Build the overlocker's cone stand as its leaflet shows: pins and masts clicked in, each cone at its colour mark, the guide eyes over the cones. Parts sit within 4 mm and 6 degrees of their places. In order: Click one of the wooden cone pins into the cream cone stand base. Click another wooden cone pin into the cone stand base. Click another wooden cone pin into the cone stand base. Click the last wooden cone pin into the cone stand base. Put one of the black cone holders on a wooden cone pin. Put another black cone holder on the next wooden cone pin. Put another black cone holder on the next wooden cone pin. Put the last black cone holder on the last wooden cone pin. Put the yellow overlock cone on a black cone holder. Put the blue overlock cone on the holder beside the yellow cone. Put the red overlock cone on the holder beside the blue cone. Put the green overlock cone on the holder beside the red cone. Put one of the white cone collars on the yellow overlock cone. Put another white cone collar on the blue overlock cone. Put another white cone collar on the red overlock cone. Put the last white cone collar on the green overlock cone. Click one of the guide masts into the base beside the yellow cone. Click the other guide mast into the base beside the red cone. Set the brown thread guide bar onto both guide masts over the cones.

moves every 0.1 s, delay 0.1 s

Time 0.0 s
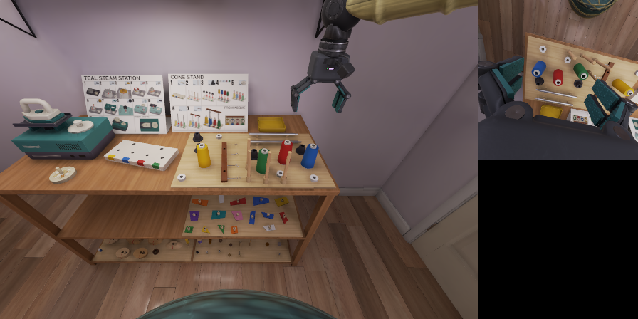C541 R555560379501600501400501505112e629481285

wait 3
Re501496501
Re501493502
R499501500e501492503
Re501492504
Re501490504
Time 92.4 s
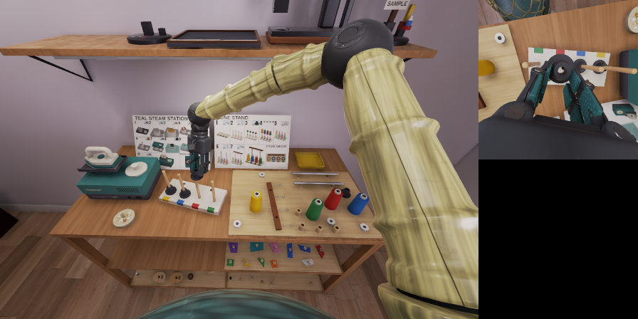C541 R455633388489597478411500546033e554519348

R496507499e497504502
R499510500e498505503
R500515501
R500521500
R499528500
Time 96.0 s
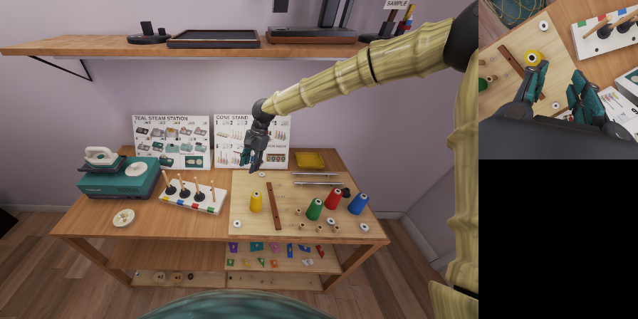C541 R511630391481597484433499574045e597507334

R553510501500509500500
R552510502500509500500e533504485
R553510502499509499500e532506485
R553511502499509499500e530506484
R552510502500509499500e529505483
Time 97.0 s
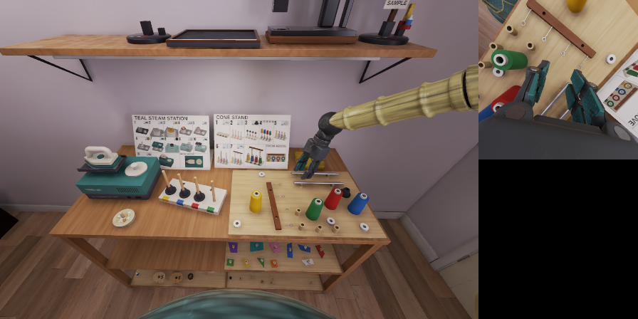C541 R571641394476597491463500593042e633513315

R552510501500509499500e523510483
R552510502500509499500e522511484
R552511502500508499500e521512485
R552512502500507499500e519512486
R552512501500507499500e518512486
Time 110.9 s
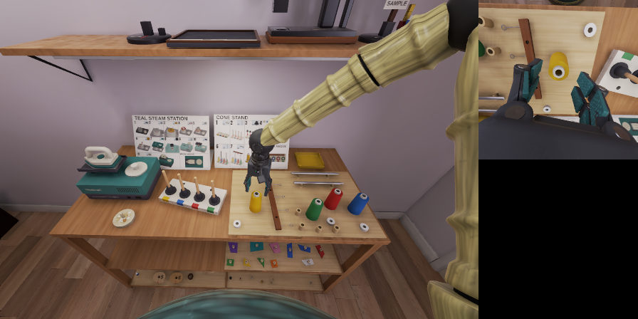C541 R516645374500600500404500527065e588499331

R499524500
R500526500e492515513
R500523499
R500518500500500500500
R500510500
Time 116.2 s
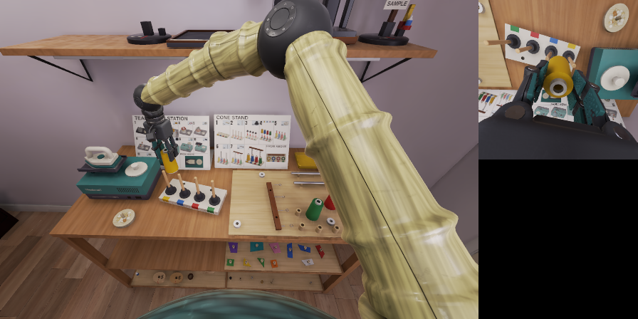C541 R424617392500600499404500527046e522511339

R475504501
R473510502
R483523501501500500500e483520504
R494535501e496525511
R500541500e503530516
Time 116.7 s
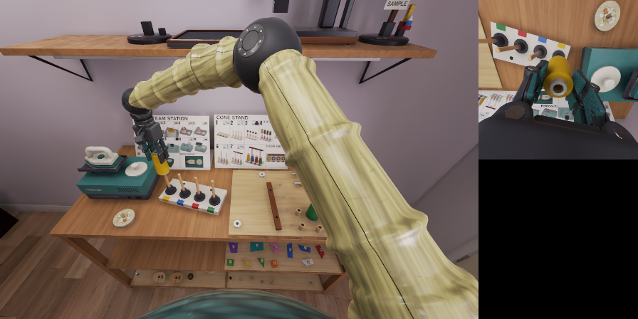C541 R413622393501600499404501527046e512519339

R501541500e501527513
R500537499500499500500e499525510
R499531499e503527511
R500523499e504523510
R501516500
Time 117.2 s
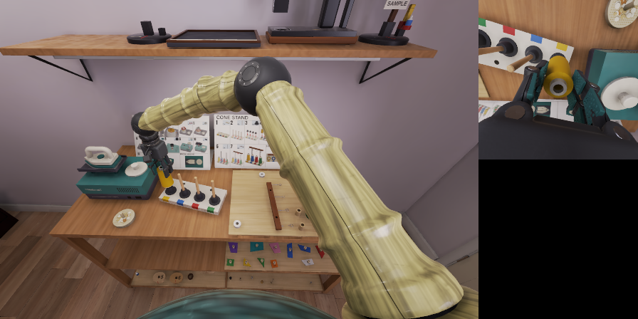C541 R413643393500600499404501527046e513535347

R501512500
R500512499
R500514500
R501515500500500500518
R500509500
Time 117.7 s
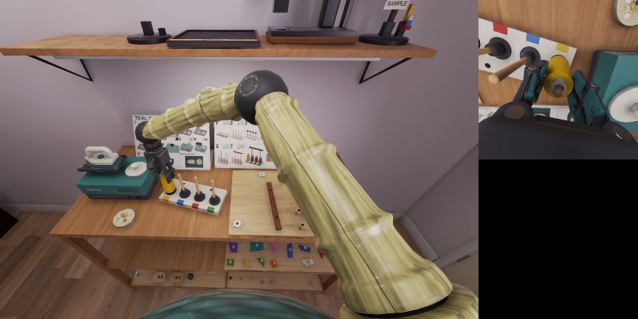C541 R413651393500600499404501527046e512540348

hold
hold
hold
hold
R500488500
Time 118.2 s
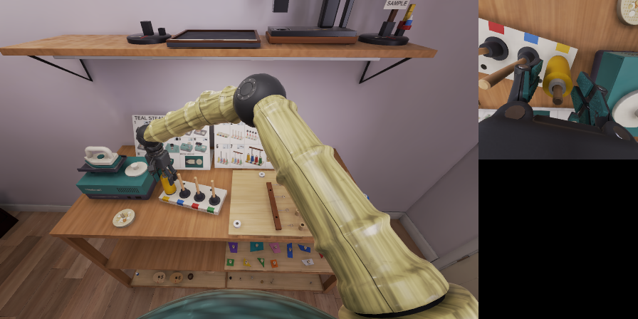C541 R413654393500600499404500527064e511541348

R500475499e505486498
R502461499e508478496
R505453499e512472494
R516451498e521468495
R529458496500499500500e532467497
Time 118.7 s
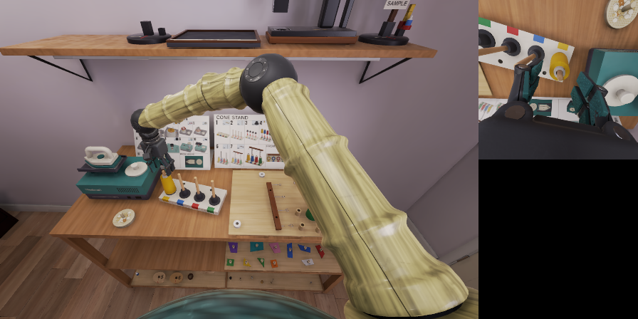C541 R415635393500600499404500527064e515532346

R542470495e541469498
R550481495499499500500e546475499
R554492494e548480500
R555499494499498499500e547484499
R555503494e546487498
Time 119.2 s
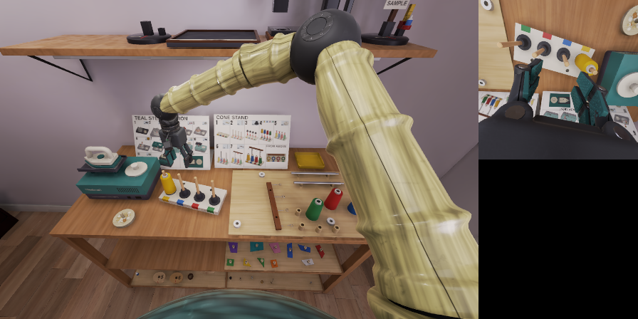C541 R440623390500600500403500525064e538516345

R555506494499499499500e546490497
R555507494499499500500e545492496
R555507494499498500500e545493494
R554506494e544494493
R554506493499499499500e544495492
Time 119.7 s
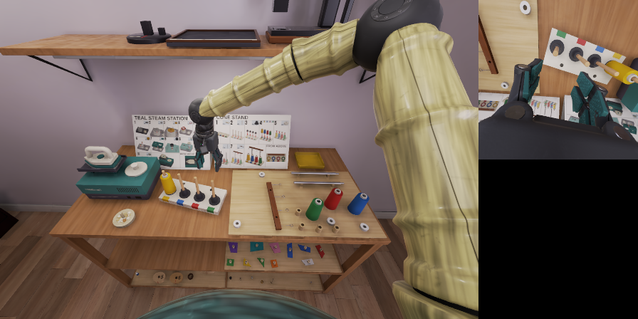C541 R470626388500600500402500521064e563509343

R553506493499498499500e544496491
R554506494e543497489
R554506494500499500500e543498487
R554506494500498500500e544500486
R553506494e542501485
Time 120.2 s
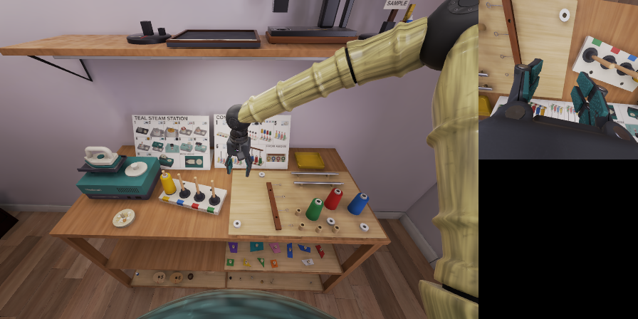C541 R500630385500600500402500518064e588507337

R553506494499498499500e542501483
R553506493e542503482
R553506494500499500500e541504480
R553506494500498500500e541505479
R553506494e540506478
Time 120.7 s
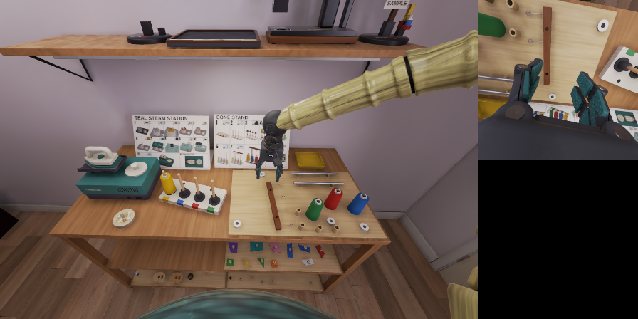C541 R530633382499600500401499515064e613508327

R553506494500499499500e539507476
R552506493500498499500e538508475
R552506494e537509474
R553506494500499500500e535510472
R553506494500498500500e534511471
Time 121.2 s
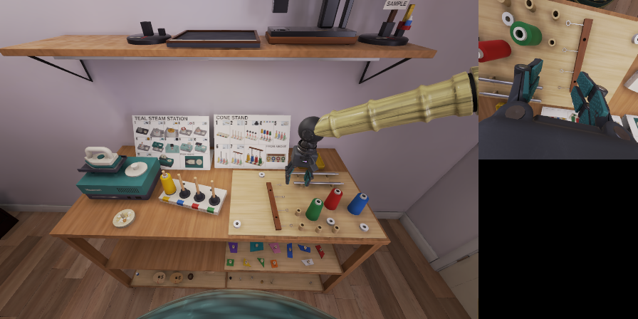C541 R560637379500600500401500512064e636513313

R552506494e533512471
R552505494500499499500e530513471
R553506495500498499500e529514470
R553506494e528515469
R552506494500499499500e526516470
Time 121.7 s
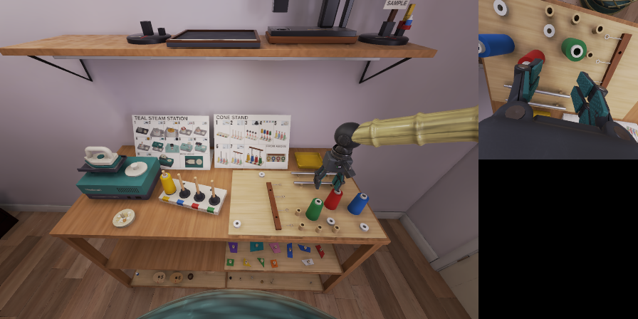C541 R591640377499600500400499509064e655521296

R552506495500499499500e524516470
R552506495500499500500e522517470
R551505495500499500500e520517471
R549505495500499499500e517516474
R538504497500499499500e512512481
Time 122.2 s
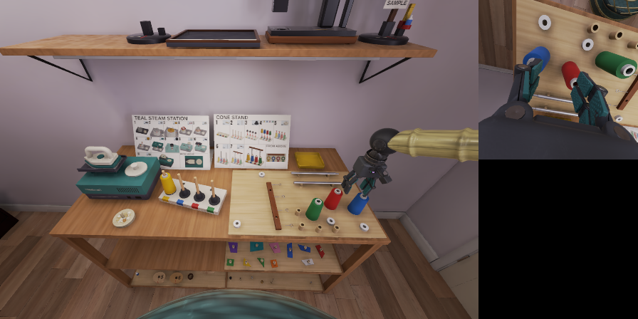C541 R620643374499600500400499507064e669531278

R525503498e508509488
R512500499
R503499500
hold
hold
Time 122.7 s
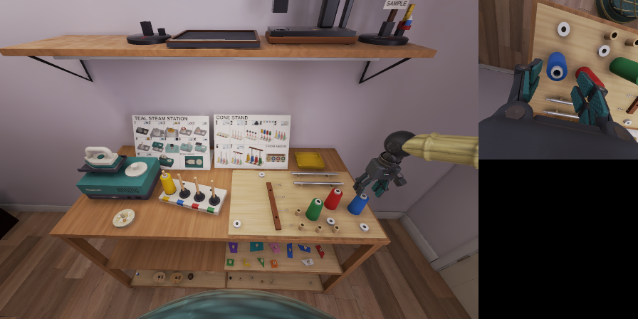C541 R630645373500600500400500506064e673535272

hold
hold
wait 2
R500507500
R502516500
R502523500
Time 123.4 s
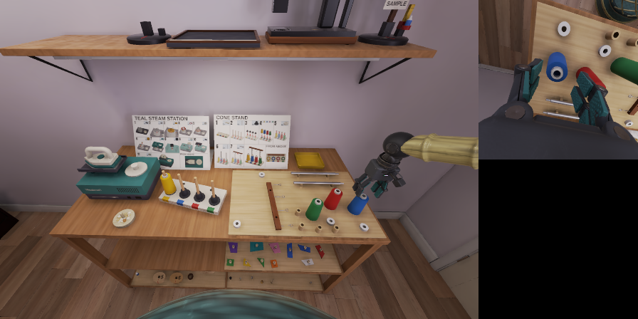C541 R631647373500600500400500506064e673535273

R500525500
R499522499e499507508
R499516499e500508506
R500508499500500500500e500504503
R500502500e500501501
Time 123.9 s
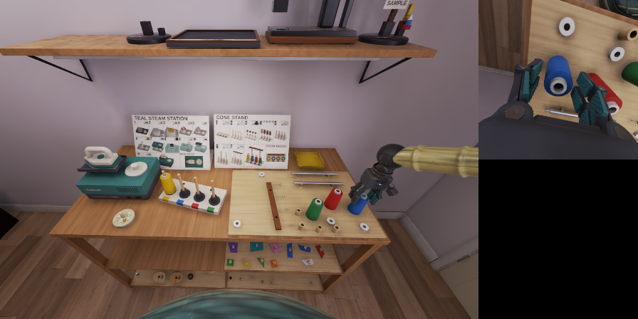C541 R631659373500600500400500506064e672538277

Re500501500
R499499500500500500469
hold
hold
hold
hold
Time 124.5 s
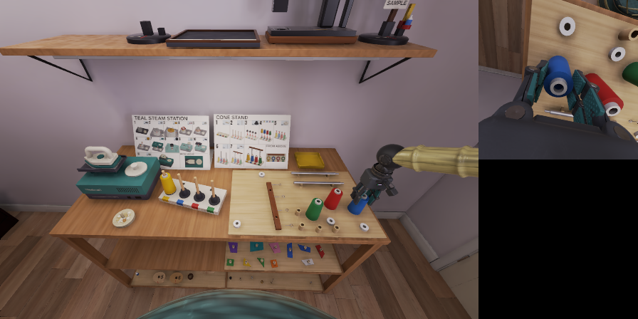C541 R631658373500600499400500506045e672538278

hold
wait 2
R499489500
R498476500500499500500
R495462500500497500500e502490487
R491453500500496500500e501488487
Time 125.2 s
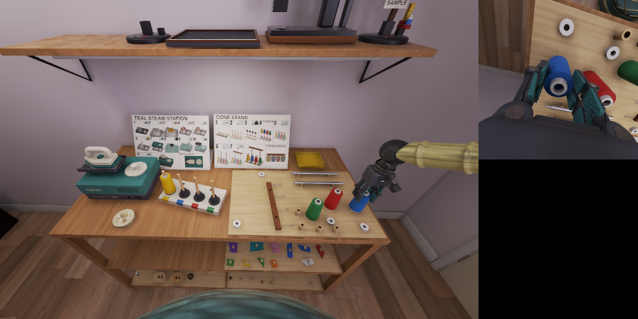C541 R631652373500600500400500505045e672537276

R485450502500495499500e497484492
R478453503499495499500e493481499
R468458505499495500500e489479507
R460465506499495500500e486477513
R454474506500494500500e483478519
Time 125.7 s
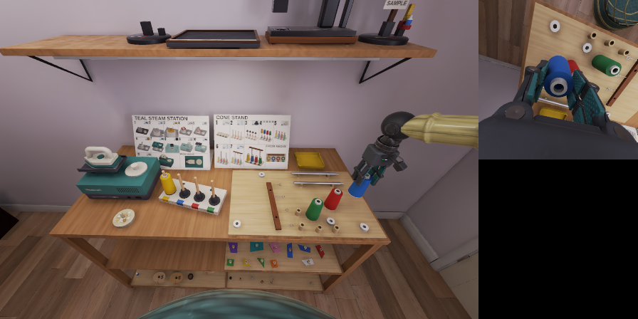C541 R619627375500600500400500496045e670528272

R451482506500494501500e480479523
R449489507500494501500e478481527
R448494507500494500500e477484530
R447497507500494500500e475486532
R447498507500494501500e473487532
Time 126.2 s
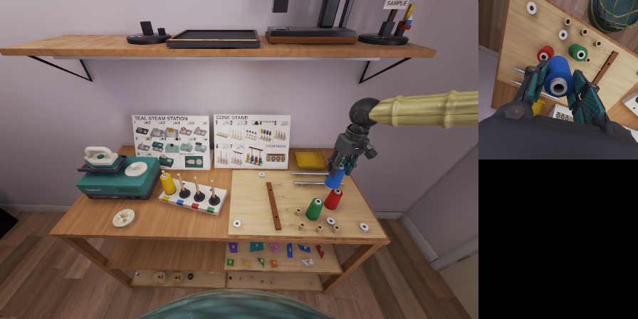C541 R591620378501600500401501484044e658516286

R448498507500494501500e472488531
R447498507500493501500e471490531
R447499507500493501500e469491531
R448499507500494501500e468492530
R447498508500494501500e467493529
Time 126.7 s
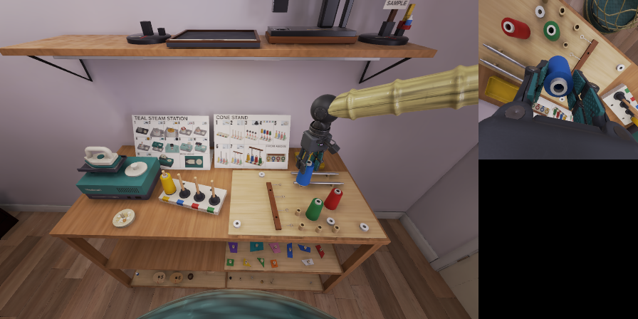C541 R561619381500600499404500472044e641509304

R448498508501493500500e466495529
R448499507501493500500e465496528
R447499507500493501500e464497527
R447498508500493501500e463498526
R448498508500494500500e462499525
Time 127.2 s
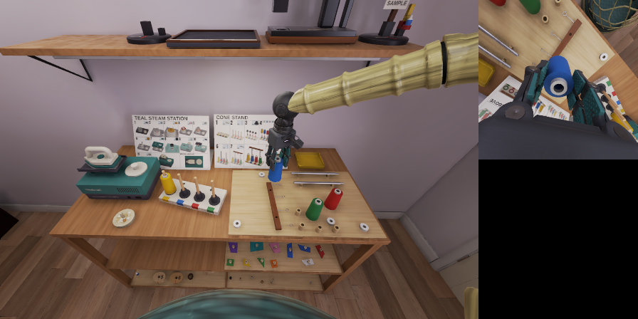C541 R532619385500600499409500459044e621506320

R448499507500494500500e462500523
R448499507501493501500e462502522
R448498507501493501500e461503521
R448498508500494501500e460504520
R447499508500494501500e459506519
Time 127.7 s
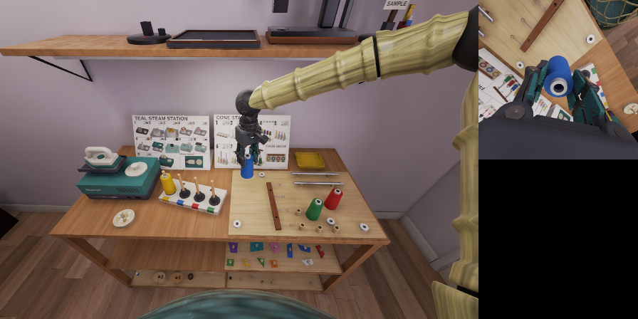C541 R503618389500600499414500448044e599507333

R447499508501494500500e458506517
R448498507501494500500e457507515
R448498507500494501500e458508514
R448498507500494501500e457510513
R448499508501495500500e457510511
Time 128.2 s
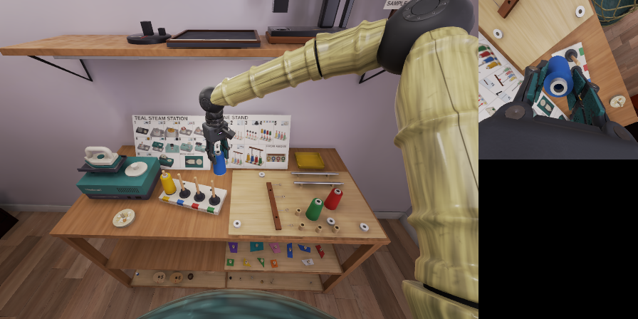C541 R473617392500600498421499439044e575510342

R447499508501495500500e456512510
R448498507501495501500e456512508
R453499506501496501500e459512506
R458499505500496500500e464511504
R470499504500497500500e473509503
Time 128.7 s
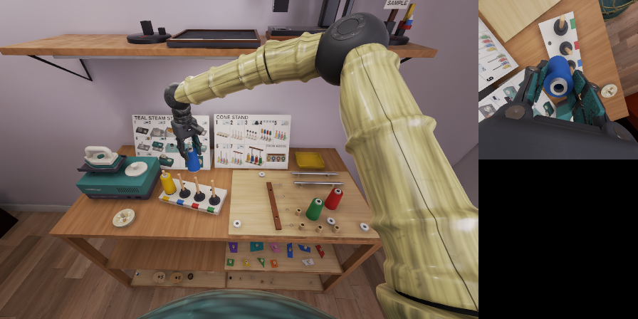C541 R446616395500600498427499432044e551517347

R480499503
R489499502501499501500
R494499501
R497499501
R498500500
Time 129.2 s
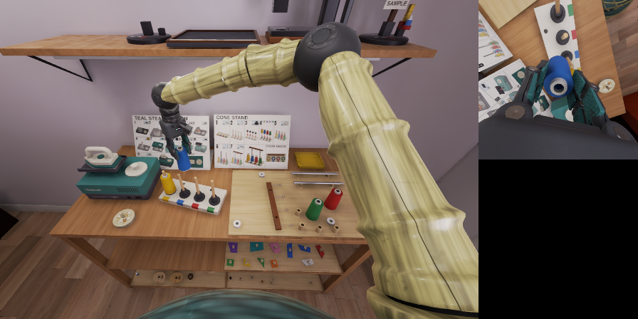C541 R437617397500600499429499430044e541520348

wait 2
R500499500
hold
R499500499
R496500493
R492501486
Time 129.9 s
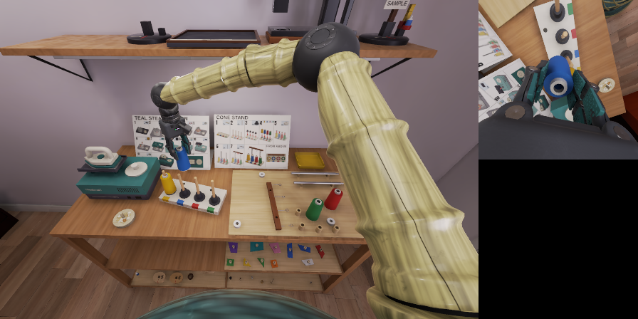C541 R436617397500600498429499430044e540520348

R488507482
R488515482e491505501
R493527489e493513505
R498536497e494517507
R501539500e494519508
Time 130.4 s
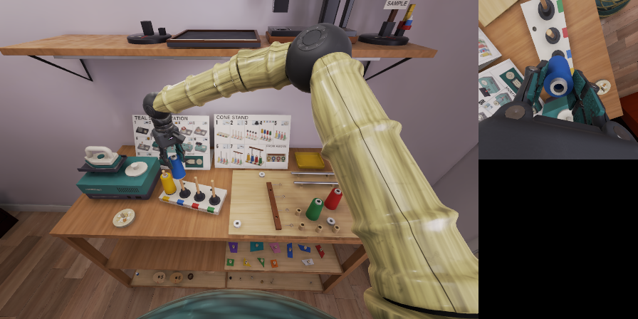C541 R432623389500600499429499430044e536521348

R501538500500500500500e494519507
R500533499e494518506
R500528500e495515505
R500520500e496510503
R501513500e497507502
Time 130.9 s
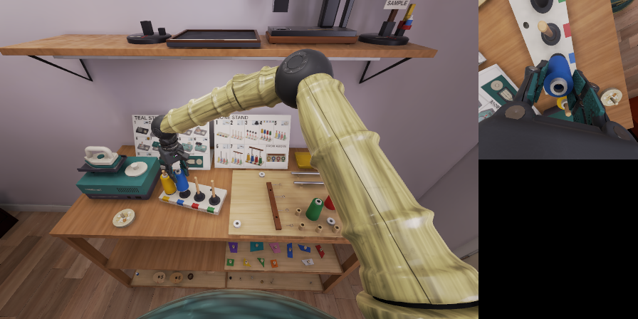C541 R432643389500600498429499430044e533532351

R501511499e498506502
R500512499e497508503
R500514500
R500513500500500500519
R500508500
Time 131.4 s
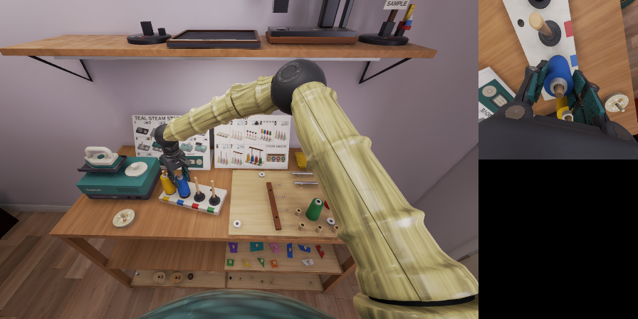C541 R432651389500600498429499430044e532536352

hold
hold
hold
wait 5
R500488499
R501475499
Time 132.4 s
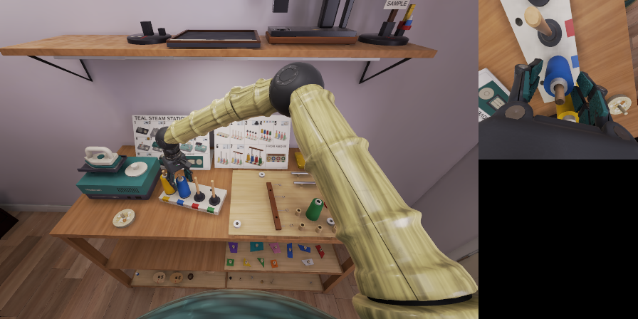C541 R432653389500600498429499430064e531537353

R503461499e510478494
R507454499e516476494
R523459498e528474494
R539470497e539475494
R550482497e546479494
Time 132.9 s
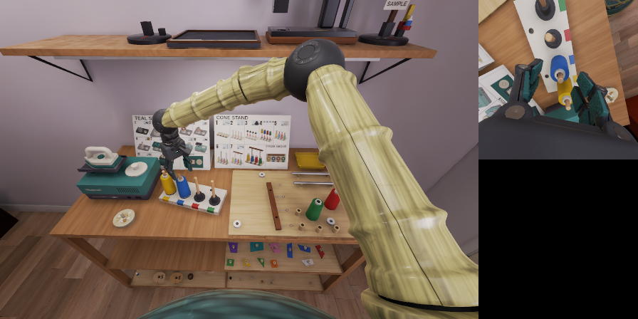C541 R437634388500600499429499430064e540525350

R555492496e548485495
R555500495e548489495
R554503496e546491493
R555505496e545494492
R555506495e545495491
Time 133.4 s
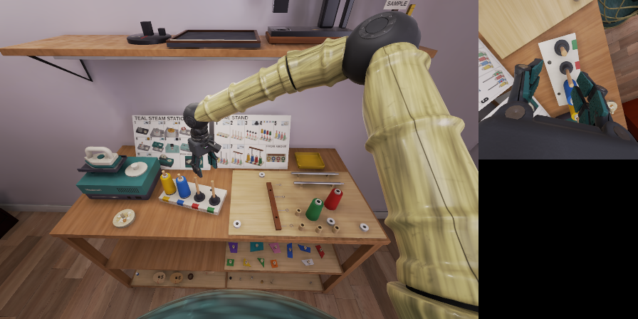C541 R465629387500600499429499430064e565516346

R554505496e545496490
R554506496e544498489
R554506496e544499487
R554506496e543499485
R554506496e543500484
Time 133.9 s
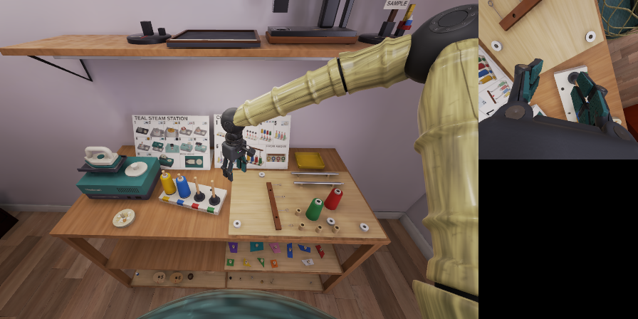C541 R496633385500600499429499430064e591514340

R553505496e543501482
R553505495e542502481
R553506496500500500500e541503479
R553506496e540504478
R553505496e540506477
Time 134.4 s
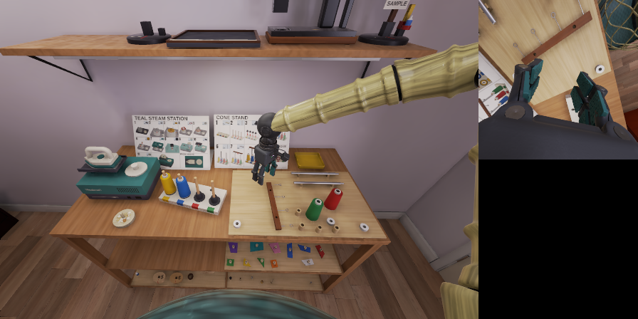C541 R526636383499600499429499430064e615515330

R553505496e539506475
R553506495e537507474
R553506495e536509473
R553505496e535509472
R553506497e533510472
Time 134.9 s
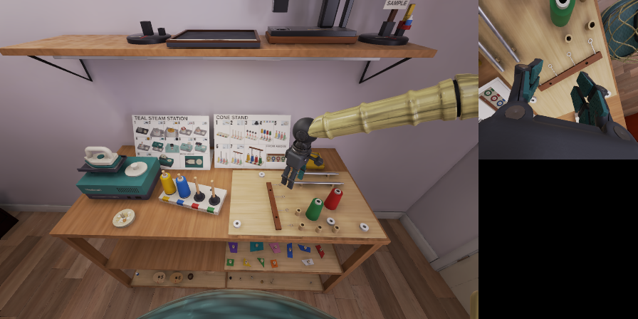C541 R557639381500600499429499430064e638519316

R553506497e532511471
R553506496e531512470
R553505496e529512469
R551505496501500500500e526513470
R548505497e523513472
